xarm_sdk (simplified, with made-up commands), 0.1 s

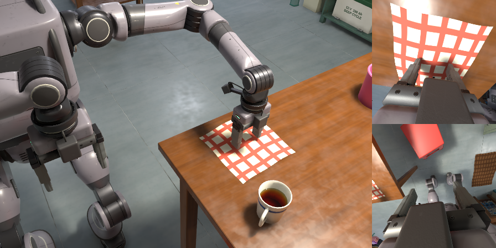R 396 75 223, 0 0 -100, 0 -100 0, 94. L 360 545 25, 0 0 -100, 5 -100 0, 68. Camera 842 49 735, -61 37 -70, 51 86 0
right.set_servo_cartesian([396.4, 74.5, 222.6, -180.0, 0.0, 0.0])
right.set_gripper_position(850)
left.set_servo_cartesian([360.4, 544.9, 24.8, 179.9, 0.2, 2.9])
left.set_gripper_position(616)

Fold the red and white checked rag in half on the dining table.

left.set_servo_cartesian([361.9, 541.7, 20.8, 179.8, 0.2, 2.4])
